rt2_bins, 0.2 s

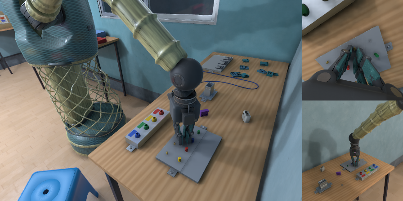R 862 -608 31, 0 0 -100, 92 39 0, 15. Camera 888 -1018 465, -25 78 -57, 96 25 -7

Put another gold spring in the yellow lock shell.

0 128 128 128 128 128 128 255
